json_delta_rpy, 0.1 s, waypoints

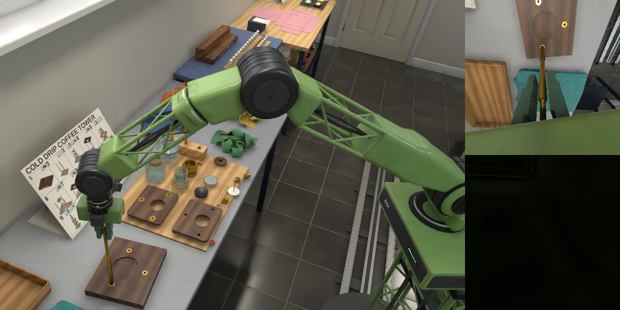R 1051 62 256, 0 0 -100, -99 11 0, 17. Base. Camera 841 824 1189, -12 -77 -63, -99 7 10

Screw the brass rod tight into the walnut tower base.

{"arm": {"position": {"x": -0.2, "y": 0.2, "z": -0.2}, "rotation": {"roll": -0.1, "pitch": -0.5, "yaw": 20.5}}, "base": {"forward": -0.1, "left": -0.1, "turn_left": 0.0}}
